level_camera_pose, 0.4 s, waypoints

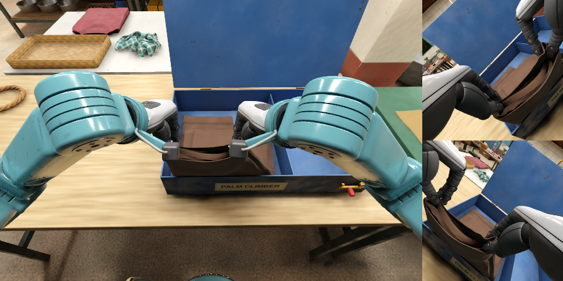R 58 337 252, -18 98 3, -12 -5 99, 0, tips 15 38 125, 22 50 125, 6 51 126. L -81 340 259, 8 100 4, -19 5 -98, 0, tips 16 -36 124, 22 -49 125, 3 -47 122. Base. Head 0 52. Camera 593, 0 79 61, 100 0 0
R515584313482598503488495599000t500500500i500500500m500500500 L480585315508600504481505402000t500500500i500500500m500500500 B500500500 E500500

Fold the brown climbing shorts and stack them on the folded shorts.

R515586313483599502487496599000t507545474i496471483m499486492 L479587314508600503481505402000t505458477i496529483m503508496
